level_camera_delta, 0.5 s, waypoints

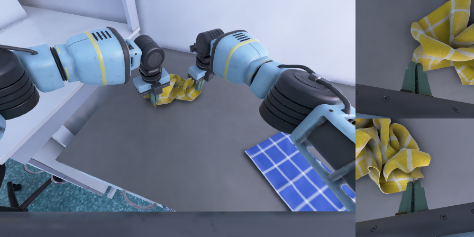R 88 471 502, -7 99 10, 76 -1 65, 2. L -89 455 412, -4 100 7, 85 0 52, 2. Base. Head 0 54. Camera 1265, 0 81 58, 100 0 0

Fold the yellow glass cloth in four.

R507436496499515500498 L487455479504508502498 B500500500
